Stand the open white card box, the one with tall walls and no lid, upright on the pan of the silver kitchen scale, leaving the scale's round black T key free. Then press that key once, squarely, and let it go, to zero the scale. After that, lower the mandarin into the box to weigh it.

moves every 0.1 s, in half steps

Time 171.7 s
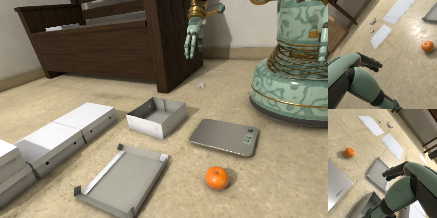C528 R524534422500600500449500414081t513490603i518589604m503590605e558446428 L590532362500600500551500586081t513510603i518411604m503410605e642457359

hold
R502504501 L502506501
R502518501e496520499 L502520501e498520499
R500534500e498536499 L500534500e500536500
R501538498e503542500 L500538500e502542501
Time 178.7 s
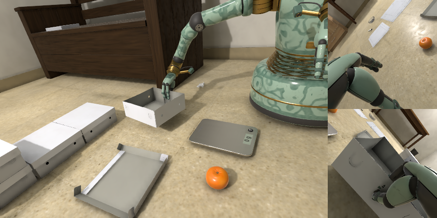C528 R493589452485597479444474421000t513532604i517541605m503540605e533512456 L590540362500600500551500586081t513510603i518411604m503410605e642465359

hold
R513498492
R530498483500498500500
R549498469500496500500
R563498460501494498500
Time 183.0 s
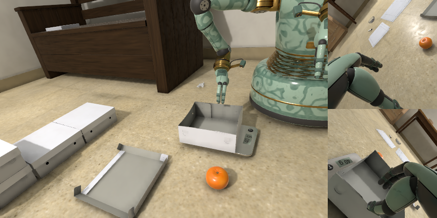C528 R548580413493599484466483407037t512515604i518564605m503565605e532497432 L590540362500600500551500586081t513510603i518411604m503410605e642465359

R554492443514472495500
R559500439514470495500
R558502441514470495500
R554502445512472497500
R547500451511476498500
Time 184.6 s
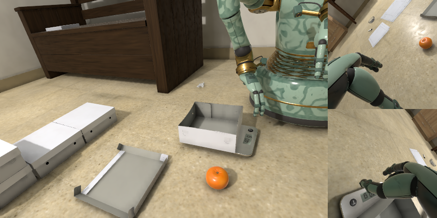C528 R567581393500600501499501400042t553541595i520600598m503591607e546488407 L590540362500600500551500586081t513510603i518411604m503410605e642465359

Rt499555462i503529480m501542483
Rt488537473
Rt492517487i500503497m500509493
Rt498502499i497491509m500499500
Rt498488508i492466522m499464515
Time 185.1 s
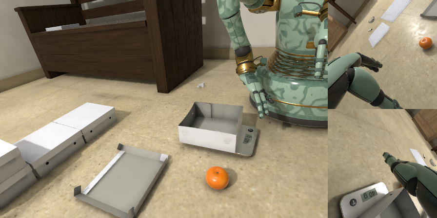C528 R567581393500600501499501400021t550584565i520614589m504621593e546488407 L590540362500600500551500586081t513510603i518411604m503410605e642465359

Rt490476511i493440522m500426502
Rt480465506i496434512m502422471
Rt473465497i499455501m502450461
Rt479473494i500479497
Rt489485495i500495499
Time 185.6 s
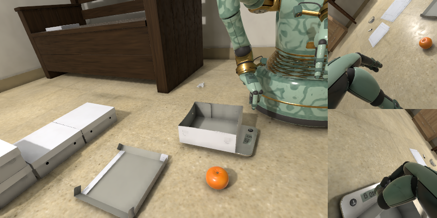C528 R567581393500600501499501400000t524541572i514542605m505537567e546488407 L590540362500600500551500586081t513510603i518411604m503410605e642465359

Rt494493497i500499500m500499495
R502502501t498499498m500500496
R502512501t498499498i500497499
R500526500m500500498
R500544500
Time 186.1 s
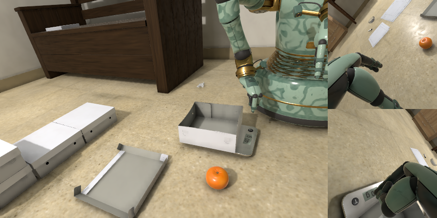C528 R567585393500600501499501400000t518537567i514540605m505537563e545491407 L590540362500600500551500586081t513510603i518411604m503410605e642465359

R502560501
R502566501
R500564500497500500500
R499550502
R500536503
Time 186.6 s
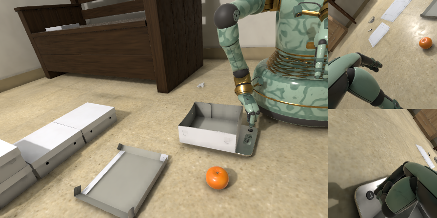C528 R567601394500600500499500400000t518537567i514540605m505536562e546508406 L590540362500600500551500586081t513510603i518411604m503410605e642465359

R502526501
R500520500
R500512500
hold
R500506503
hold
R500504503
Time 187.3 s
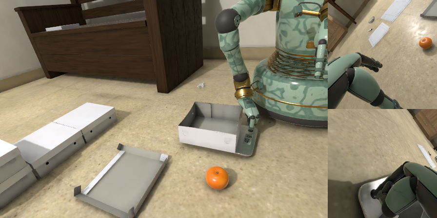C528 R567604393500600499499499400000t518537567i515539604m505536562e547512406 L590540362500600500551500586081t513510603i518411604m503410605e642465359

R500490503
R500472503i500502501
R500446500
R500426497
R496414495
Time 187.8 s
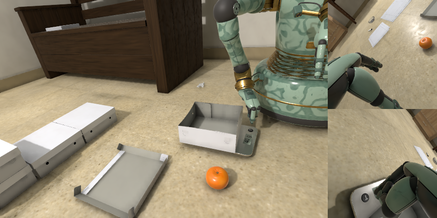C528 R567593393500600500499500400000t518537567i515541605m505536562e545501405 L590540362500600500551500586081t513510603i518411604m503410605e642465359

R488412486499504502500
R469440461494512501500
R448474436493518500500
R440492424492522501500
R438498423490524503500
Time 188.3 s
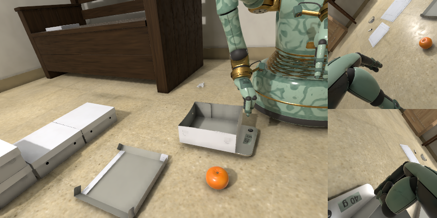C528 R557580381499600495487495401000t518537567i515541605m505536562e546486408 L590540362500600500551500586081t513510603i518411604m503410605e642465359

R438500423490524503500
R437500424489522504500
R438498423489522504500
R438500423489524504500
R438504423489524504500
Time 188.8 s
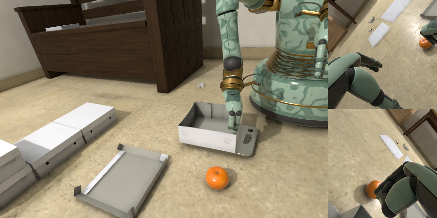C528 R539581360495599487466486407000t518537567i515541605m505536562e547489405 L590540362500600500551500586081t513510603i518411604m503410605e642465359

R440510427489522504500
R447524435491520506500
R457536445494516505500
R472536464495512504500
R486528479495508504500
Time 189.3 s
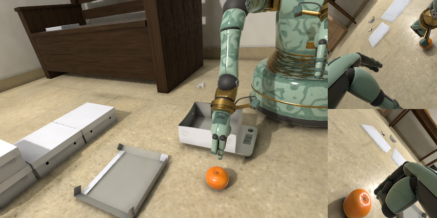C528 R526588344490598483452480415000t518537567i515541605m505536562e551504400 L590540362500600500551500586081t513510603i518411604m503410605e642465359

R494516491
R498506499
hold
hold
hold
Rt499500507i499507502m500500504
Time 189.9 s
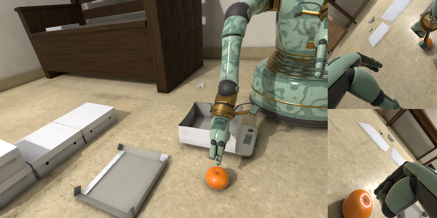C528 R525590342489598481451478416000t518537567i515541605m505536562e552508400 L590540362500600500551500586081t513510603i518411604m503410605e642465359

Rt498493525i499523504m499504519
Rt496472536i501535502m498524537
Rt496457529i503540498m499544537
Rt497461513i503527497m501544523
Rt499475500i502517496m499531507
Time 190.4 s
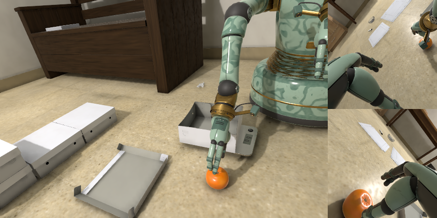C528 R525590342489598481451478416072t513497605i517584606m504578606e552508400 L590540362500600500551500586081t513510603i518411604m503410605e642465359

R500498500t499489498i502507498m500516500
hold
hold
Rt500499500
R502502501t500502501i500498501m500499500
R500514500t500502501
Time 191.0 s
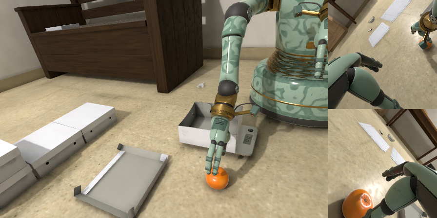C528 R525590342489598481451478416081t512490603i518588604m504589605e552508400 L590540362500600500551500586081t513510603i518411604m503410605e642465359

R500528500t500504501i500496501m500496500
R499544502t500505501i500495501m500495500
R499552502t500509501i500492500m500492500
R502546501t500510500i500489500m500488500
R502534501t500509500i500490499m500488500
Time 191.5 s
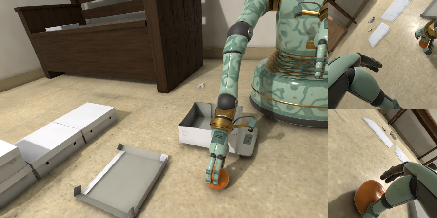C528 R524602342489598481451478416067t512499606i518578606m504579605e556523402 L590540362500600500551500586081t513510603i518411604m503410605e642465359

R502518501t500506499i500490500m500488500
R500506503t500494499i500501500m500501500
Rt500500502i500498501m500502500
Rt500507502i499496500m500502499
Rt501510502i499493500m500498500
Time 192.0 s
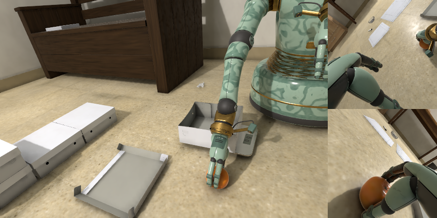C528 R524604342489598481451478416060t512501606i518573606m504574605e557527404 L590540362500600500551500586081t513510603i518411604m503410605e642465359

Rt501509501i500493500m500496500
Rt500508500i500492500
Rt500508500
R502496501t500509500m500497500
R502494501
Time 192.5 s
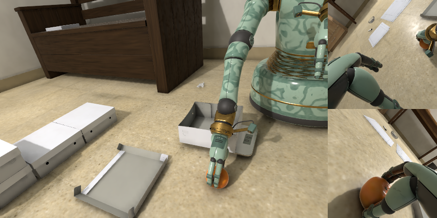C528 R524604342489598481451478416056t512503606i518571606m504572605e557527403 L590540362500600500551500586081t513510603i518411604m503410605e642465359

Rt500510500i500492500
Ri500492499
hold
hold
Rt501511500m500497500
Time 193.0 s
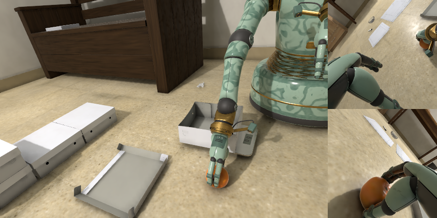C528 R524604342489598481451478416055t512503606i518570605m504571605e557526403 L590540362500600500551500586081t513510603i518411604m503410605e642465359

R502494501
R503482502
R502464507t501512500i499492500m500496499
R502440511
R503420512
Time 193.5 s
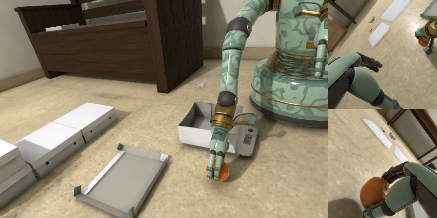C528 R525597343488597481451478416055t512503605i518570606m504570605e553515401 L590540362500600500551500586081t513510603i518411604m503410605e642465359

R502412514
R502416514500500500500
R503434510
R502454507
R502476504
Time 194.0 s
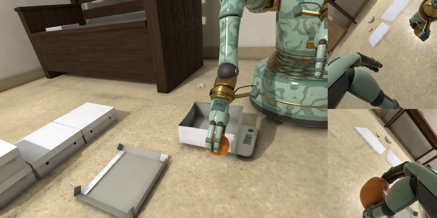C528 R525578346488597481451477416055t512503605i518570606m504570605e550494401 L590540362500600500551500586081t513510603i518411604m503410605e642465359

hold
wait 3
R500500500
hold
hold
hold
